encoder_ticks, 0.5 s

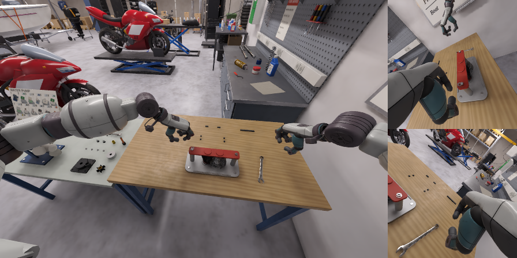R joints 74 81 -70 123 60 -52 34, 593 -364 179, 0 -1 -100, 96 26 0, 13, tips 24 34 133, 26 82 136, 8 54 93. L joints 81 58 -76 117 85 -53 -15, 583 130 163, 1 0 -100, -35 94 -1, 6, tips 24 -39 133, 26 -78 135, 9 -54 93. Torso joints 531. Base. Camera 156 10 671, 71 9 -70, 12 -99 0
2892,2965,1251,3443,2729,1459,2437,13,24,34,133,26,82,136,8,54,93,2970,2712,1181,3383,3009,1444,1875,6,24,-39,133,26,-78,135,9,-54,93,531,0,0,2048

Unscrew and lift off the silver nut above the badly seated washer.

2893,2966,1252,3443,2730,1459,2437,14,24,34,133,26,82,135,8,54,93,2981,2647,1179,3311,3174,1357,1571,7,24,-39,133,26,-78,135,9,-54,93,531,0,0,2048
